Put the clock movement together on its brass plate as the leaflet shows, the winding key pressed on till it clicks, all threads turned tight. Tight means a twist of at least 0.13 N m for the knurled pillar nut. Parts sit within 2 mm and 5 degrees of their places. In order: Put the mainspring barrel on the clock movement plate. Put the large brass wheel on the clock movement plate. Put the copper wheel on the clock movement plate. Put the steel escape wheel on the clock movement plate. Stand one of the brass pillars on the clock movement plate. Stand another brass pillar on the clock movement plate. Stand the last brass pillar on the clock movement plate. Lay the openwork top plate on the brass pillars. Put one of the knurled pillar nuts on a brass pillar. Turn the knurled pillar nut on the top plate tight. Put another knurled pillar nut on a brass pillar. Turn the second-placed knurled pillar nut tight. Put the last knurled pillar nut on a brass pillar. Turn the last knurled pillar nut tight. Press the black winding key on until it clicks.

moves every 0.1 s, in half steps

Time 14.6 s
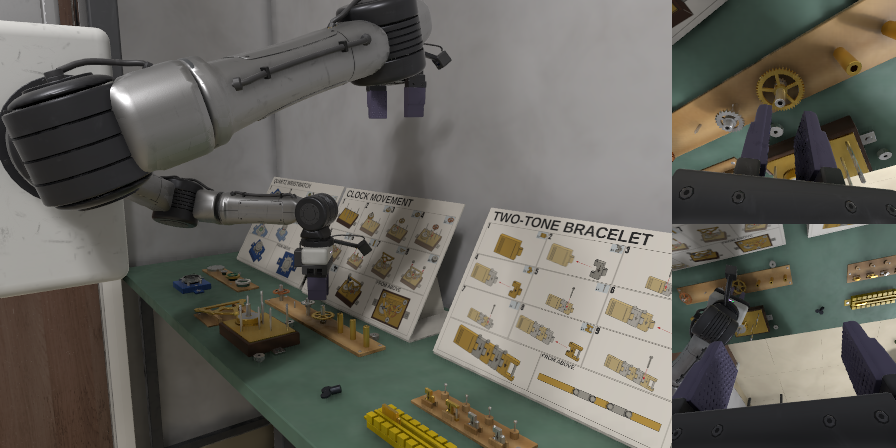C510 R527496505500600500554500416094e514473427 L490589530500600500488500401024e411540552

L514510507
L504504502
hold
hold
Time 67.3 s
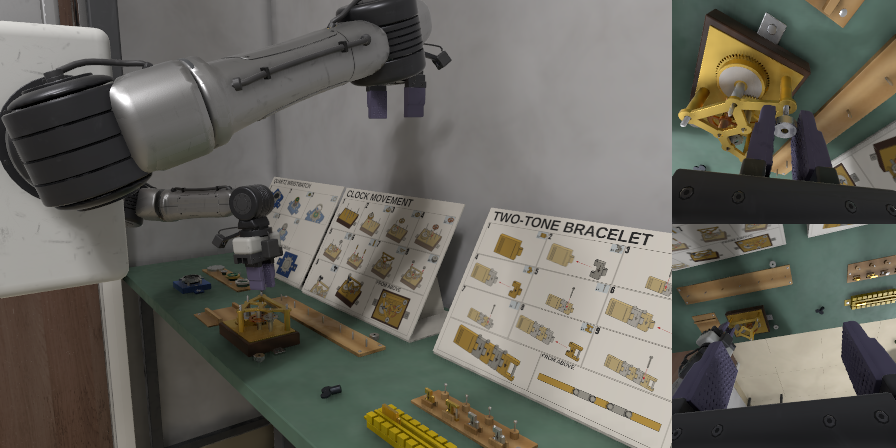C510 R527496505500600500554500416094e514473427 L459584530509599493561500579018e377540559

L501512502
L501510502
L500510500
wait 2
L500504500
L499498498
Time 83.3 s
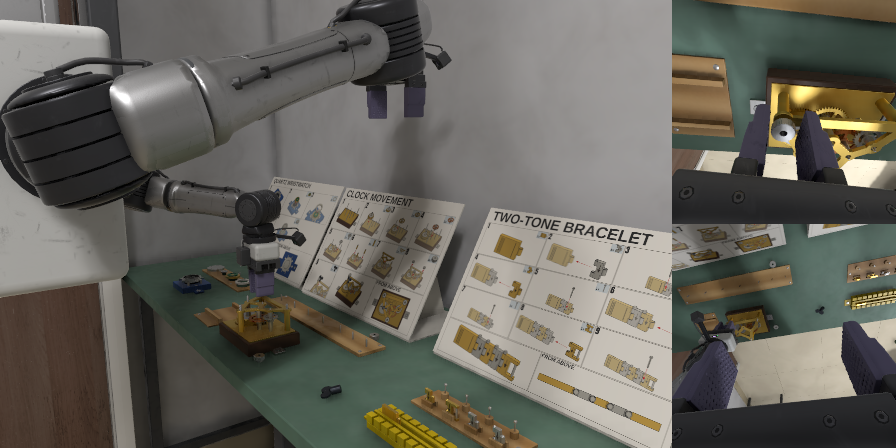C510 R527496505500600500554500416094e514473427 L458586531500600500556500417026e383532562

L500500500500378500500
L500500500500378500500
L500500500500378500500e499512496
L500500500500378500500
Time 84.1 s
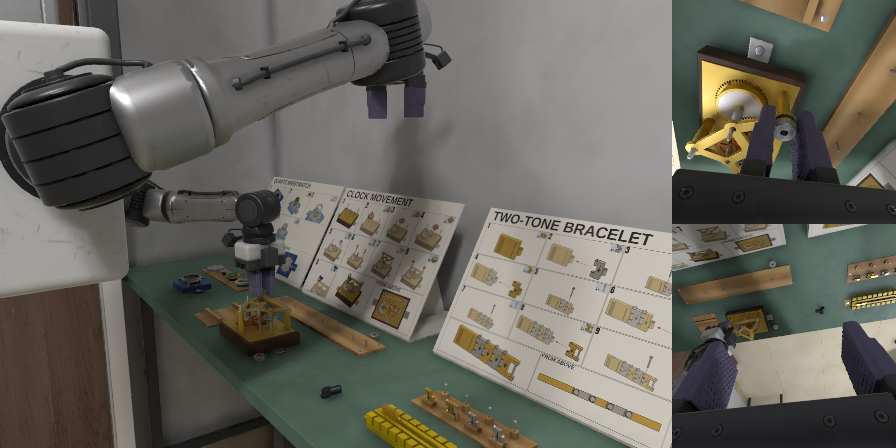C510 R527496504500600500554500416094e514473427 L458587531500600500573500569018e382540559

L500500500500472500500
hold
hold
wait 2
L500500500500550500500e504484507
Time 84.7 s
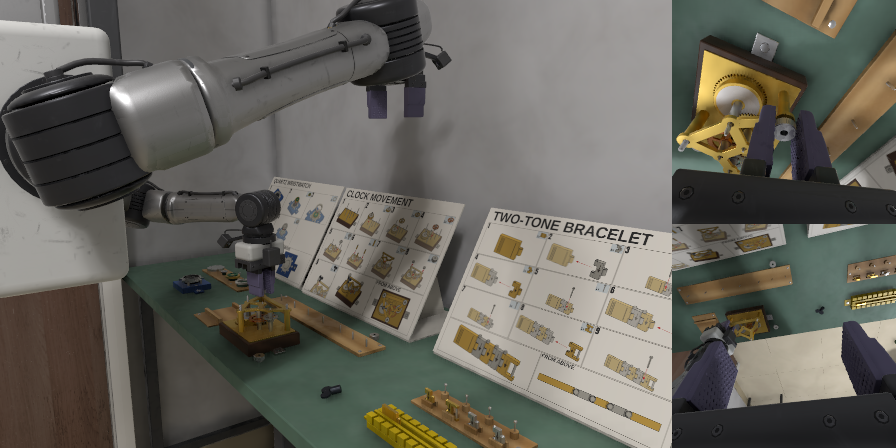C510 R527496505500600500554500416094e514473427 L458587531500600500569500573018e382541559

L500500500500600500500
L500500500500620500500
L500500500500622500500
L500500500500622500500
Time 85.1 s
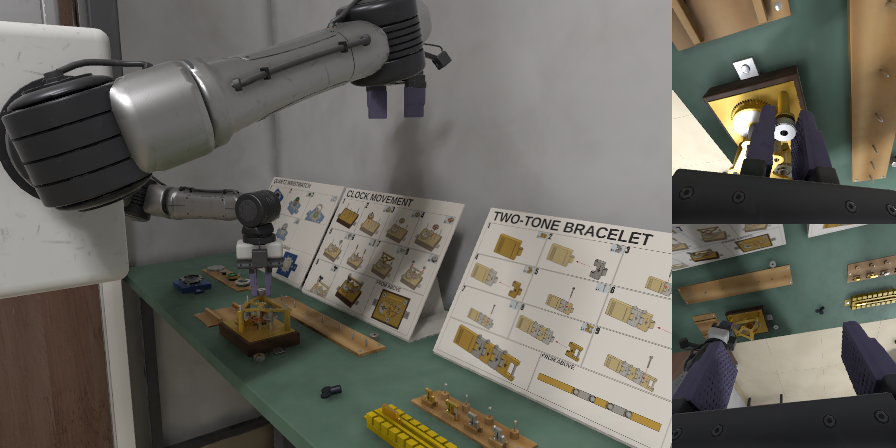C510 R527496505500600500554500416094e514473427 L458587531500600500600500501018e382537560

L501500502500622500500e504478507
L501500502500622500500
L501500502500622500500
L501500502500622500500
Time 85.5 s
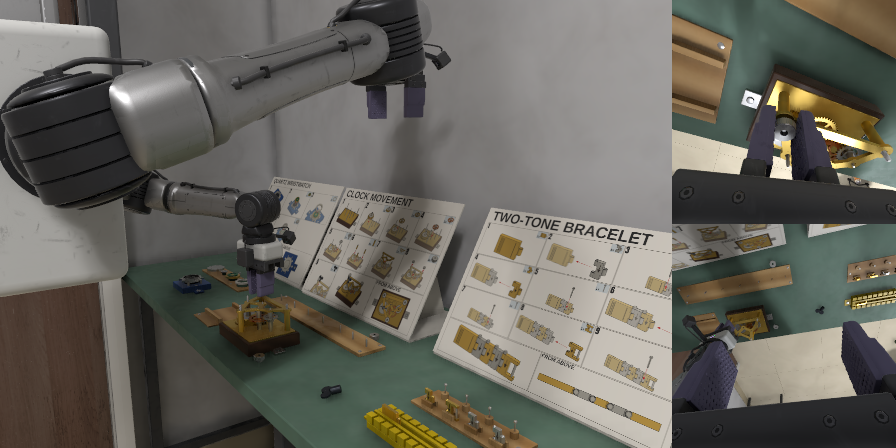C510 R526496505500600500554500416094e514473427 L458587531500600500563500422018e383533562

L503500500500622500500
L503500500500622500500
L502500499500622500500e504480507
L502500499500622500500
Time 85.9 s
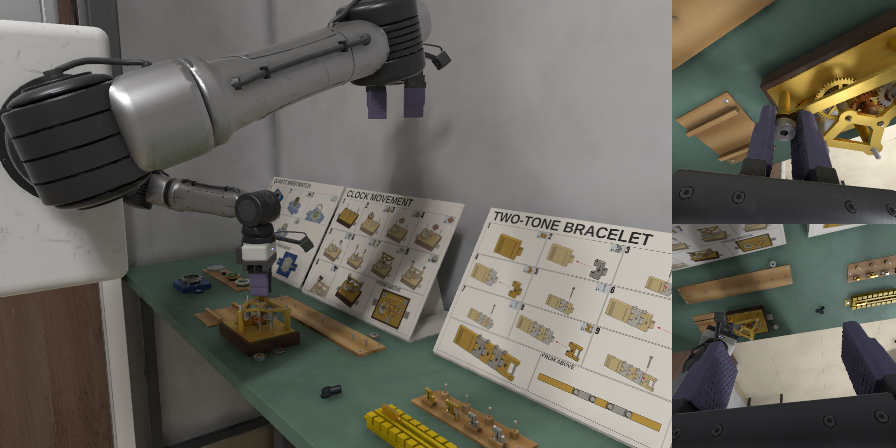C510 R527496505500600500554500416094e514473427 L458587531500600500479500402018e384530563

L502500499500622500500
L502500499500622500500
L502500499500622500500
L502500499500622500500e502482506
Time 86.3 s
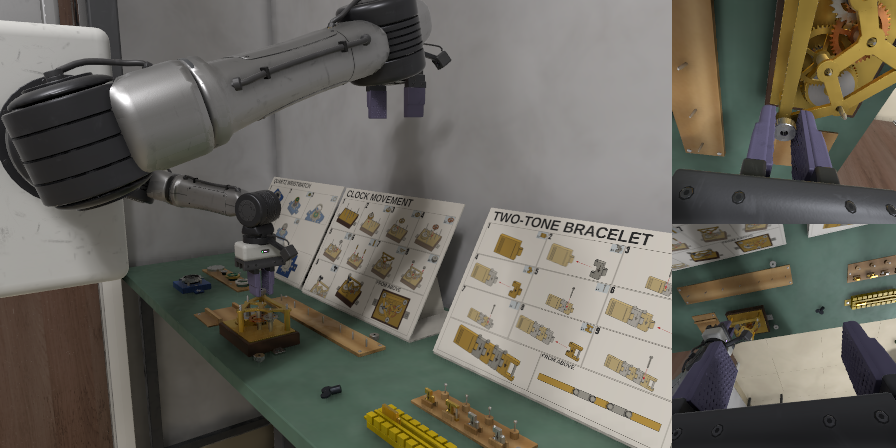C510 R527496505500600500554500416094e514473427 L458587531500600500410500456018e385527563

L502500499500622500500
L502500499500622500500
L502500499500620500500
L502500499500620500500
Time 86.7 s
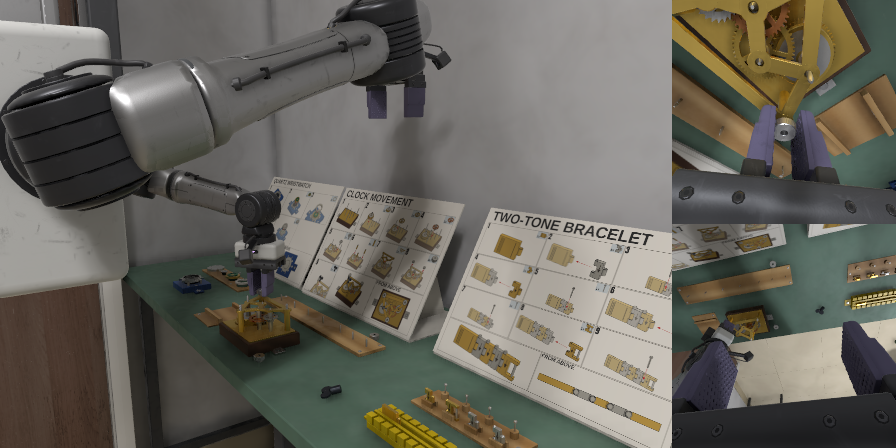C510 R527496505500600500554500416094e514473427 L458587531500600500409500542018e386524564

L502500499500622500500
L500500500500622500500e505482503
L500500500500622500510
L500500500500622500508
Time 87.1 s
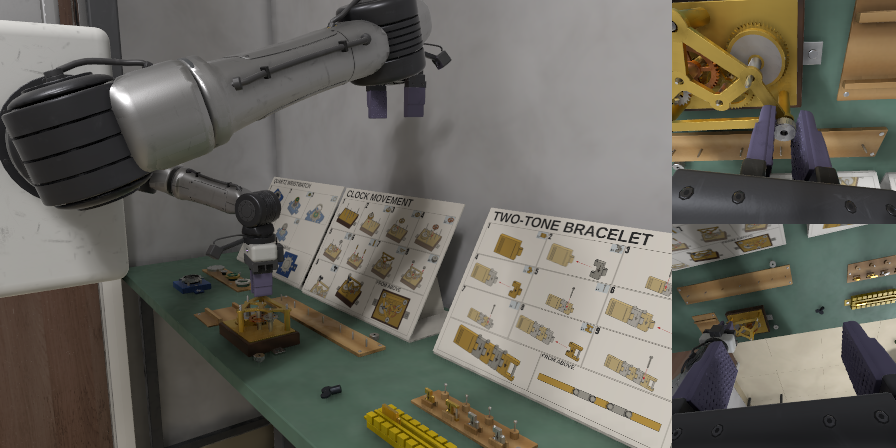C510 R527496505500600500554500416094e514473427 L458587531500600500476500597018e387521565

L500500500500614500500
L500500500500572500500
L500500500500528500500
hold
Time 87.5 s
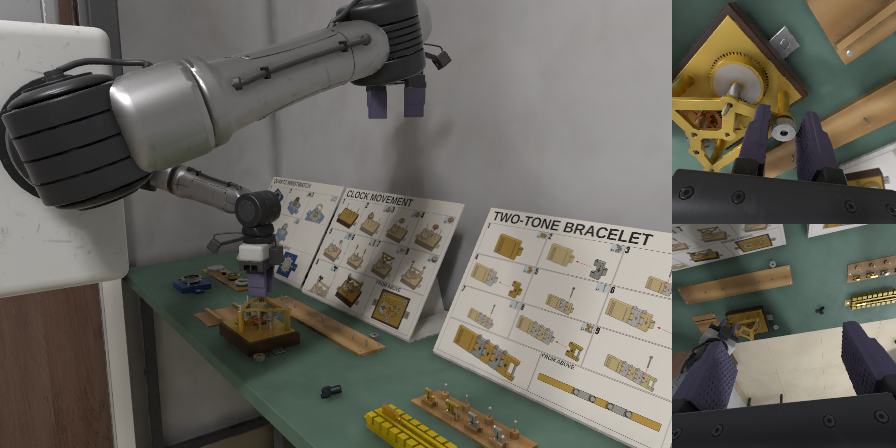C510 R527496505500600500554500416094e514473427 L458587531500600500531500595026e387520565

hold
hold
hold
L500500500500450500500
L500500500500400500500e499508498
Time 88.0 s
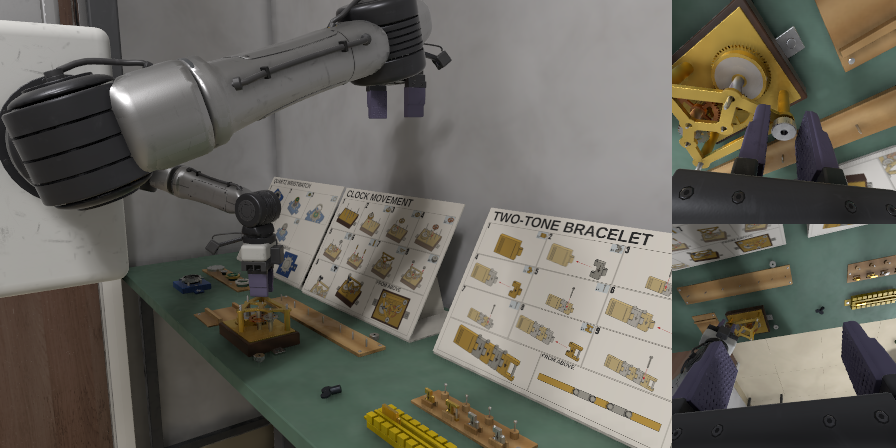C510 R527496505500600500554500416094e514473427 L458587531500600500507500600026e387520565

L500500500498380501500
L500500500500378500500
L500500500500378500500
L499500498500378500500e500508497
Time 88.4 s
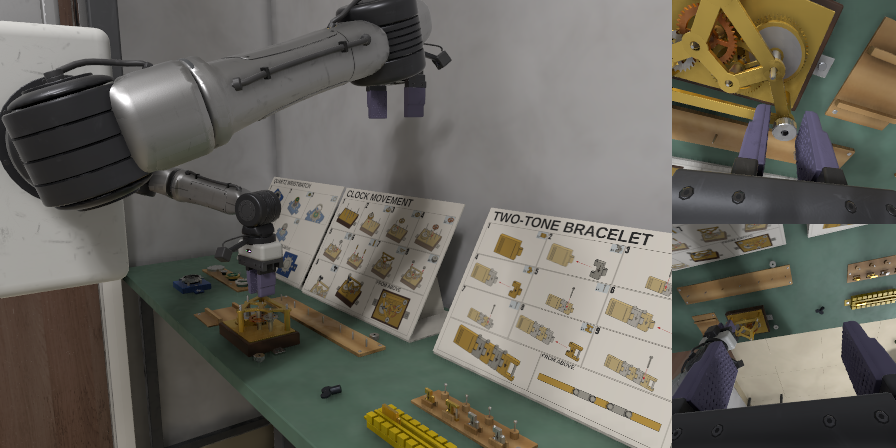C510 R527496505500600500554500416094e514473427 L458587531500600500427500568026e386523564

L500500500500378500500
L500500500500378500500
L500502500500378500500
L500500500500380500500
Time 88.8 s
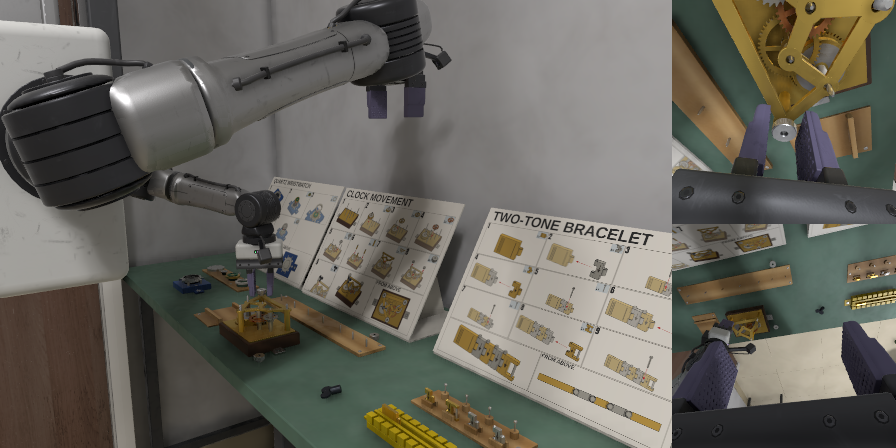C510 R527496505500600500554500416094e514473427 L458587531500600500401500485026e385525564

L500500500500380500500
L500500500500378500500e497510497
L500500500500378500500
L500500500500378500500
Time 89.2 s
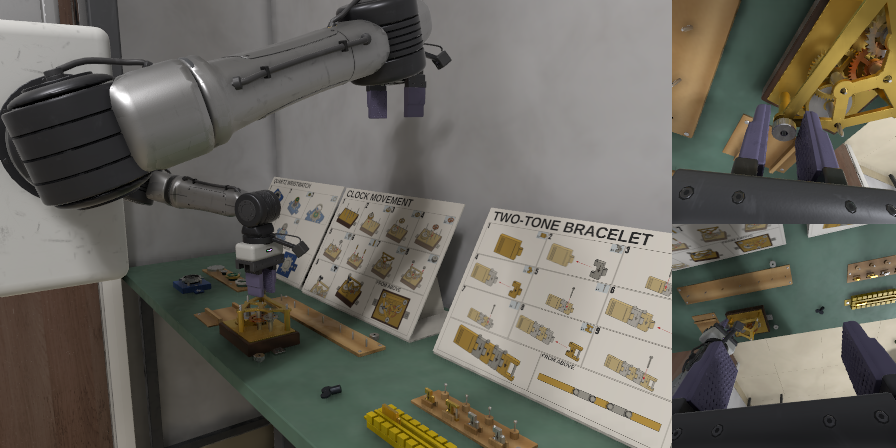C510 R527496505500600500554500416094e514472427 L458587531500600500450500413026e384528563

L500500500500378500500
L500500500500378500500e497512497
L500500500500380500500
L500500500500380500500
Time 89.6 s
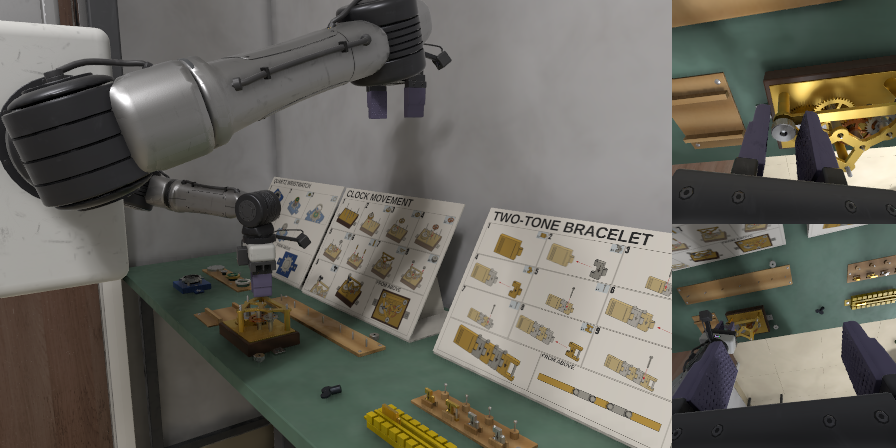C510 R527496505500600500554500416094e514473427 L458587531500600500536500407026e384531562

L500500500500378500500
L500500500500378500500e495512497
L500500500500378500500
L500500500500378500500
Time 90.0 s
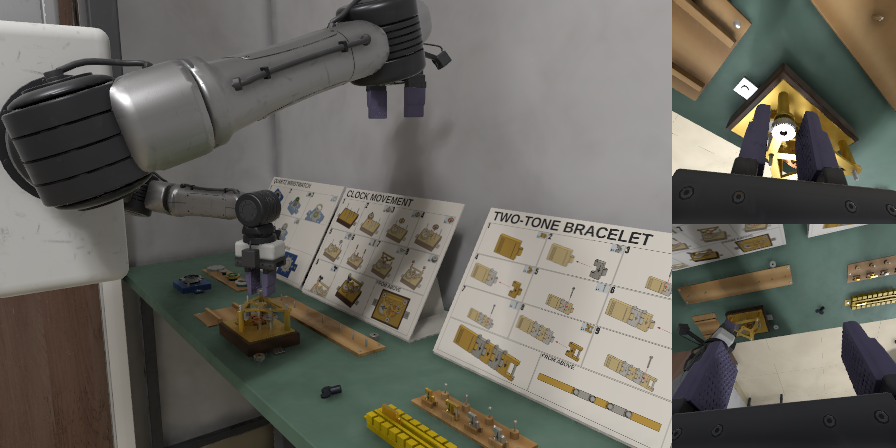C510 R527496505500600500554500416094e514473427 L458587531500600500592500460026e383535561

L500500500500378500500
L500502500500380500474
L500502500500380500500e498514494
L500500500500386500500
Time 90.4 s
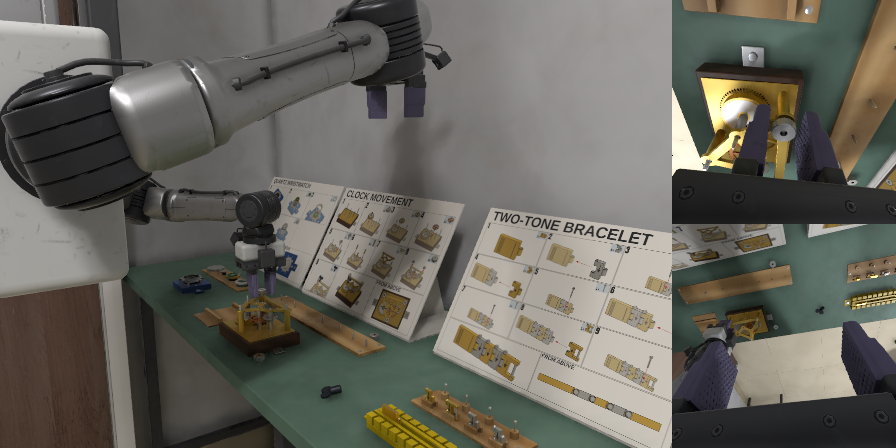C510 R527496504500600500554500416094e514473427 L458587531500600500583500555023e382539559

L500498500502428499500
L500500500502474499500
L500500500500496500500
hold
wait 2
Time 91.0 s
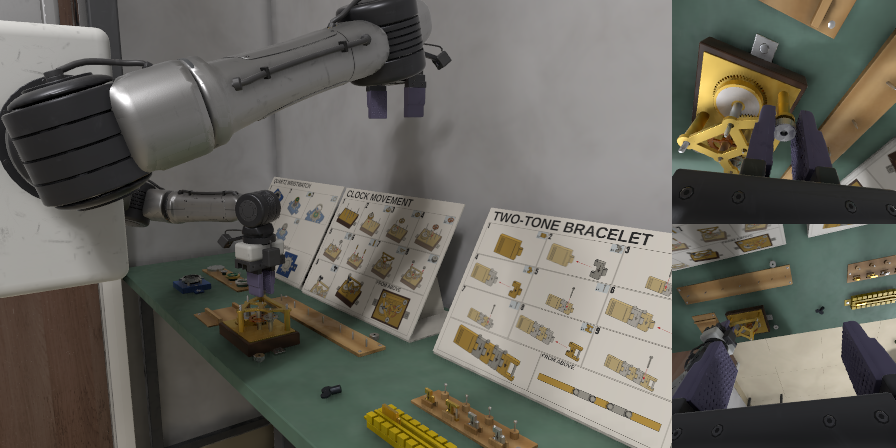C510 R527496505500600500554500416094e514473427 L458587531500600500570500572018e382540559

L500500500500550500500
L500500500500600500500
L500500500500620500500
L500500500500620500500e505478509
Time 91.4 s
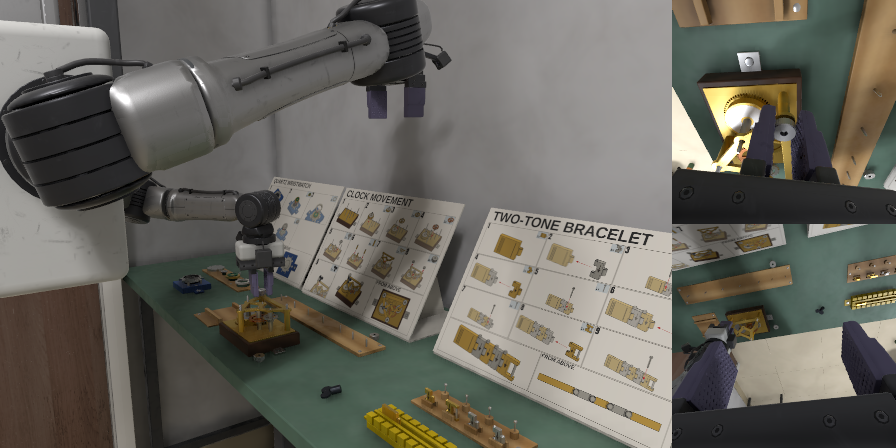C510 R527496505500600500554500416094e514473427 L458587531500600500597500522018e382538560

L500500500500622500500
L500500500500622500500
L500500500500622500500
L500500500500622500500
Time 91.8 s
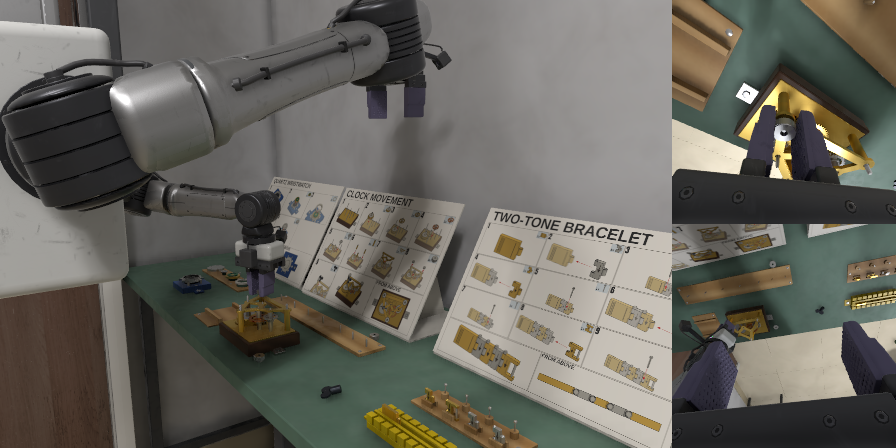C510 R527496505500600500554500416094e514473427 L458587531500600500578500438018e383534561

L500500500500622500500e505480506
L502500499500620500500
L502500499500622500500
L502500499500622500500
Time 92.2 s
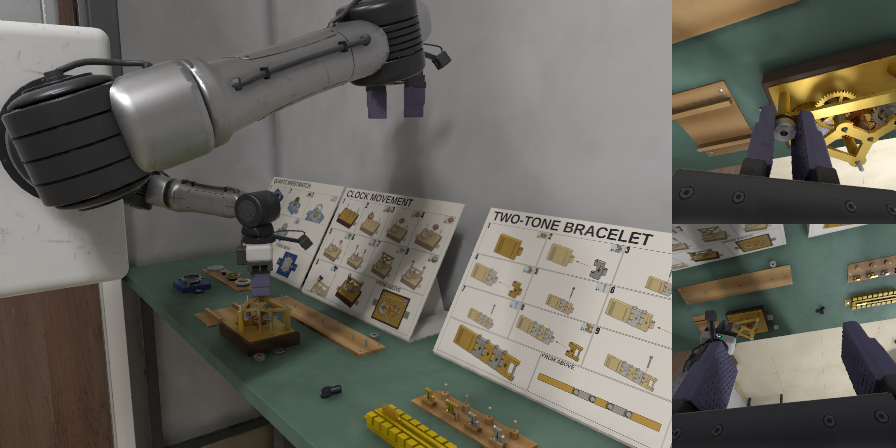C510 R526496505500600500554500416094e514473427 L458587531500600500512500401018e384530562

L500500500500622500500
L502500499500622500500e505480506
L502500499500622500500
L502500499500622500500
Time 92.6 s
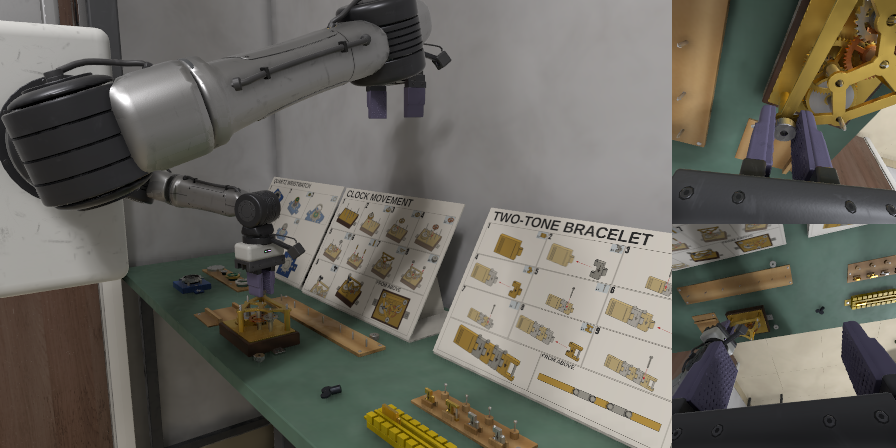C510 R527496505500600500554500416094e514473427 L458587531500600500422500437018e385527563

L502500499500622500500
L502500499500622500500
L502500499500622500500
L502500499500622500500e507480505
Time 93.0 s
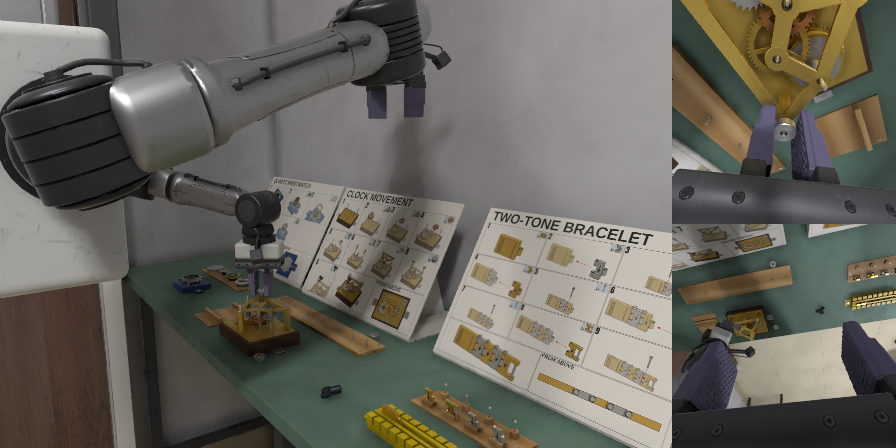C510 R527496505500600500554500416094e514473427 L458587531500600500402500522018e385525564

L500500500500622500500
L500500500500622500500
L500500500500620500500
L500500500500622500510
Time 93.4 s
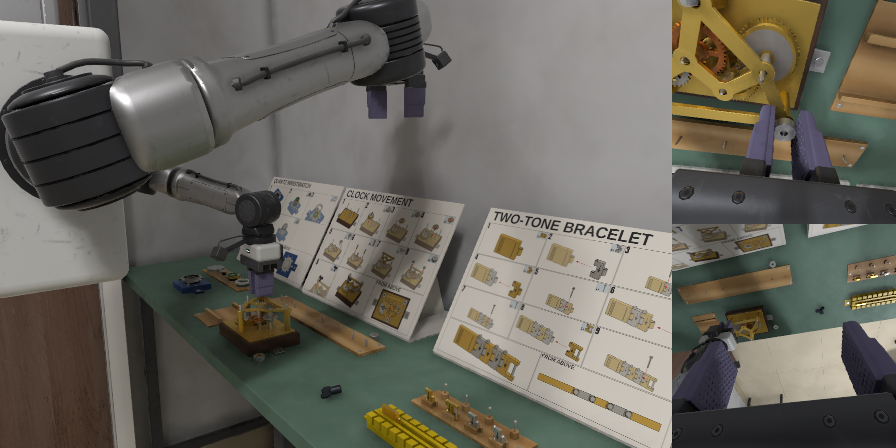C510 R527496505500600500554500416094e514473427 L458587531500600500456500590018e386522565

L500500500500622500508
L500500500500614500500e507484502
L500500500500572500500
L500500500500526500500
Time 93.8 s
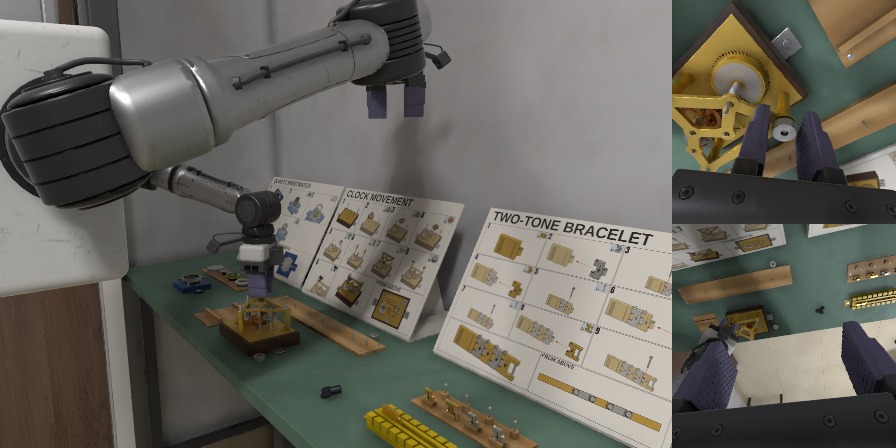C510 R527496505500600500554500416094e514472427 L458587531500600500529500596026e387519565

L500500500500504500500
hold
hold
hold
L500500500500450500500
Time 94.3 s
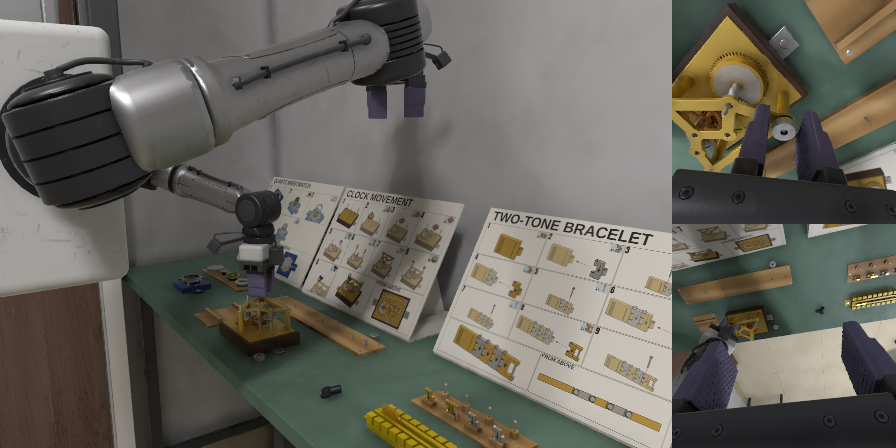C510 R527496505500600500554500416094e514473427 L458587531500600500528500596026e387519565

L500500500500400500500
L500500500500380500500
L500500500500378500500
L500500500500378500500e496510498
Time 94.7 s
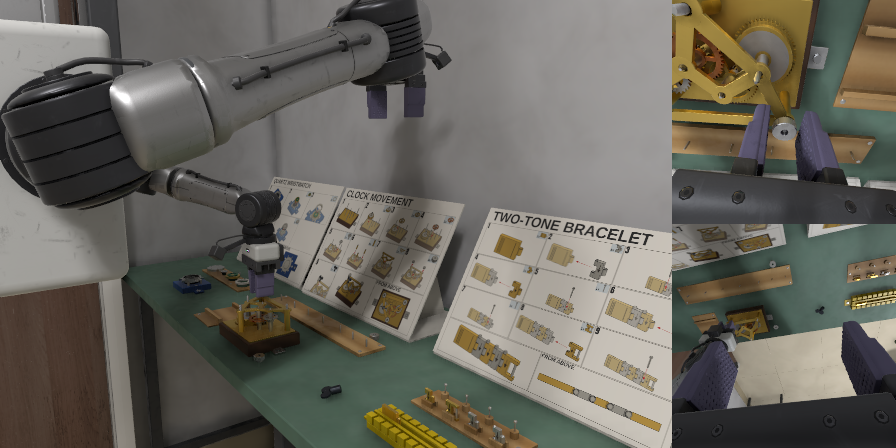C510 R527496505500600500554500416094e514473427 L458587531500600500444500583026e386522564

L500502500500378500500
L500500500500378500500
L500500500500378500500
L500500500500378500500e500510497
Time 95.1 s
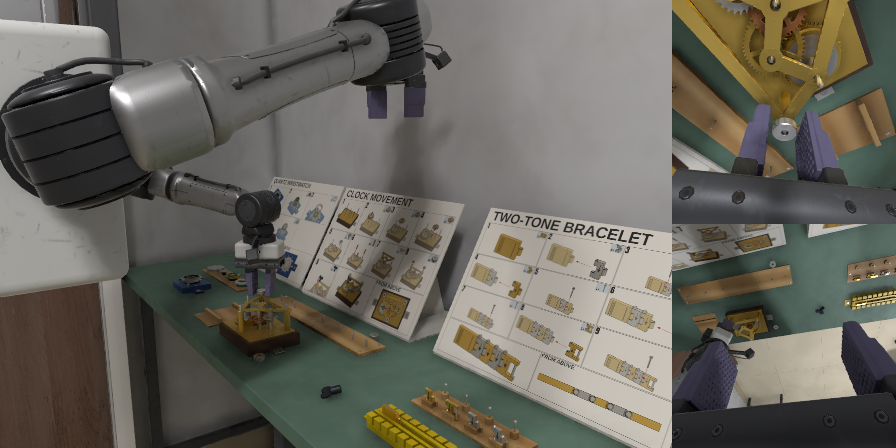C510 R527496505500600500554500416094e514473427 L458587531500600500400500507026e385525564

L500500500500378500500
L500498500500378500500
L500500500500378500500
L500502500500378500500
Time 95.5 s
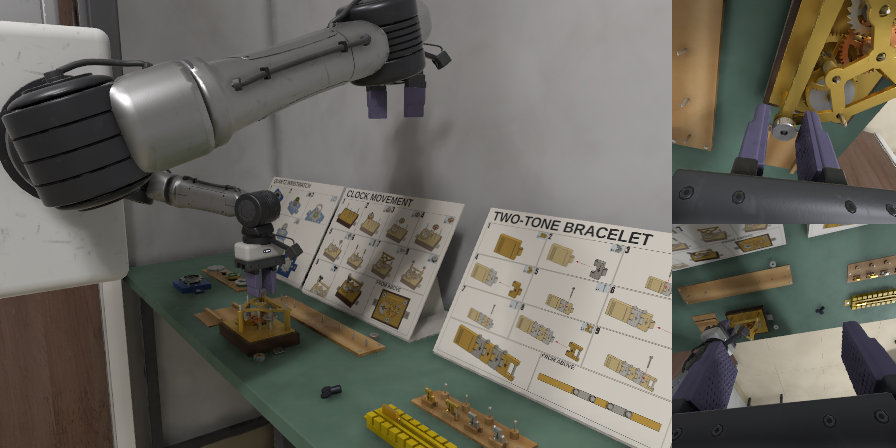C510 R527496505500600500554500416094e514473427 L458587531500600500432500426026e384528563

L502500499500380500500e497510497
L500500500500380500500
L500500500500378500474
L499502498500378500500
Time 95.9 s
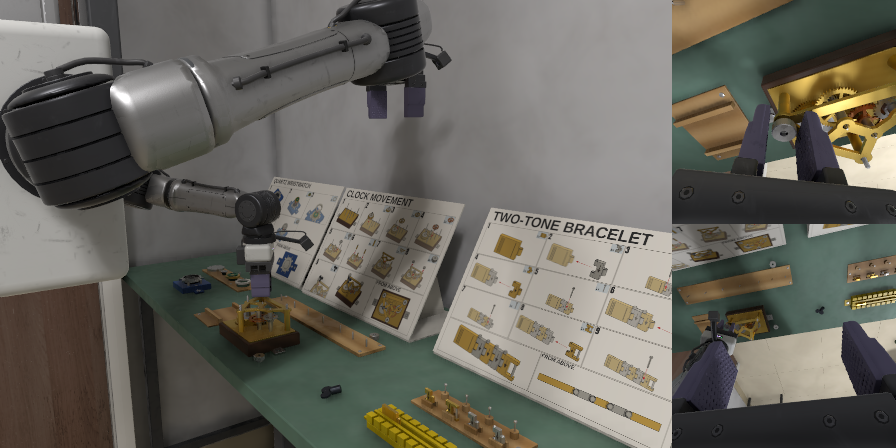C510 R527496505500600500554500416094e514473427 L458587531500600500515500401026e384531562

L500500500500386500500
L501500502500428500500
L500500500500472500500
hold
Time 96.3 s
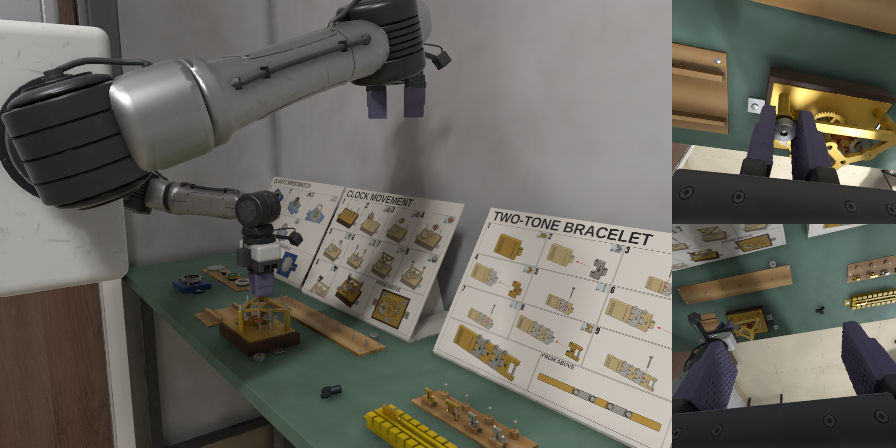C510 R527496505500600500554500416094e514473427 L458587531500600500555500417018e383533562

hold
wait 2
L500500500499548498500e501488504
L500500500499594498500
L500500500500612500500
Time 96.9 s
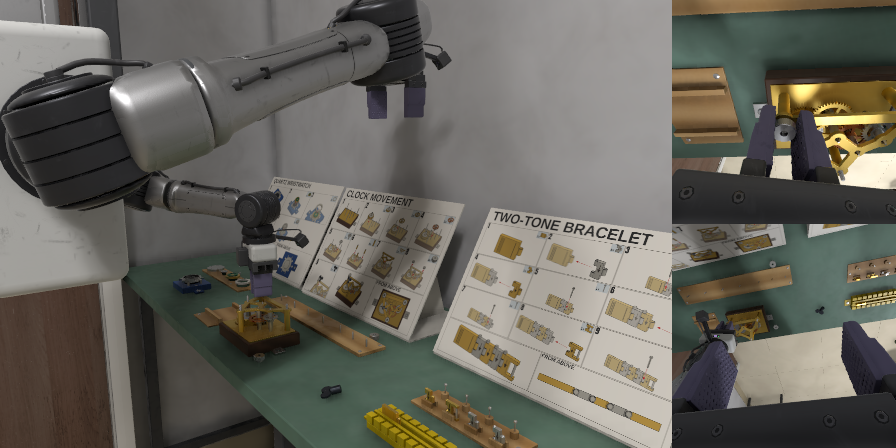C510 R527496505500600500554500416094e514473427 L458587531500600500535500406018e383531562

L500500500500612500500
L500500500500612500500
L500500500500614500500e507482505
L500500500500614500500
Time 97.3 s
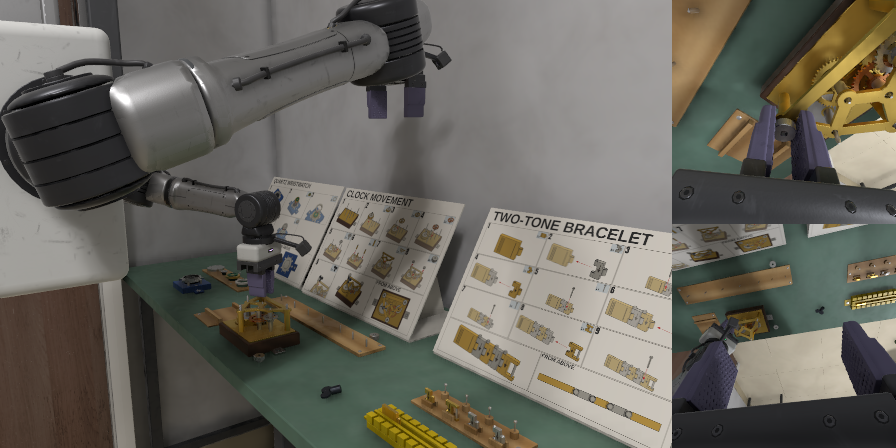C510 R527496505500600500554500416094e514473427 L458587531500600500455500411018e384528563

L500500500500614500500
L500500500500614500500
L500500500500614500500
L500500500500614500500e508482503
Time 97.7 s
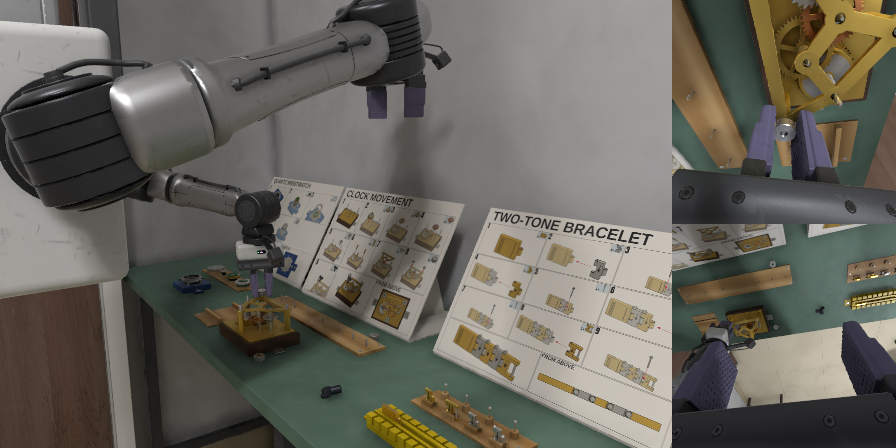C510 R527496505500600500554500416094e514473427 L458587531500600500401500485018e385526564

L500500500500612500500
L500500500500612500500
L500500500500614500500
L500500500500614500500
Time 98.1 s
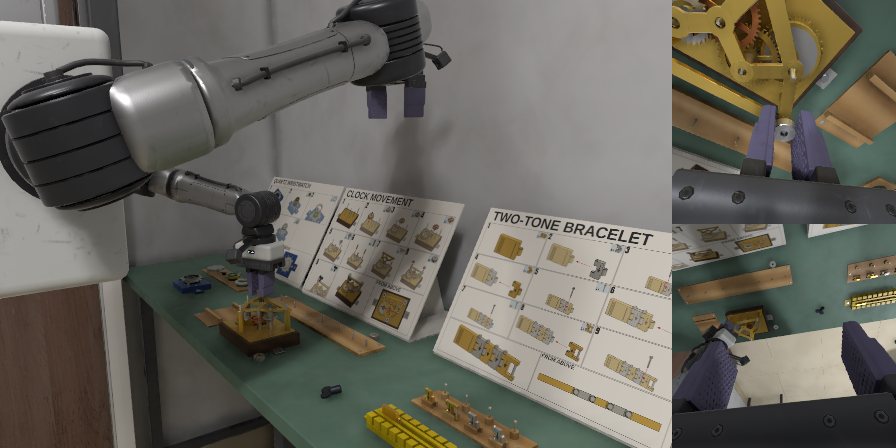C510 R527496505500600500554500416094e514473427 L458587531500600500422500563018e386523564

L500500500500606500500
L500500500500568500500
hold
L500500500500506500500
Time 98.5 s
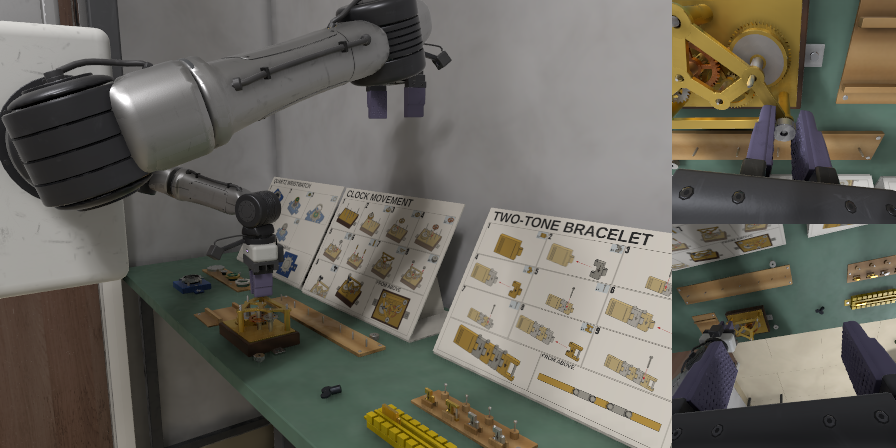C510 R527496505500600500554500416094e514473427 L458587531500600500462500592018e386522565

hold
hold
L500500500500502500510
L500500500500502500509
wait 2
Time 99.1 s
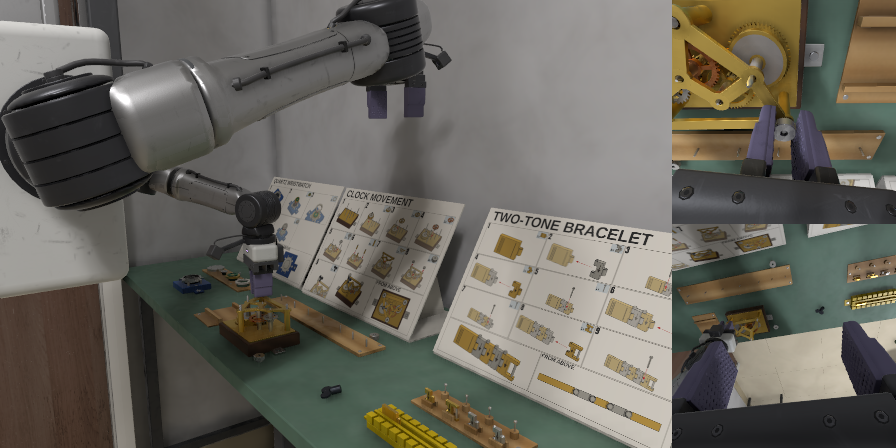C510 R527496505500600500554500416094e514473427 L458587531500600500463500593020e386522565

hold
L500500500500500500500
L500496500
L500482500
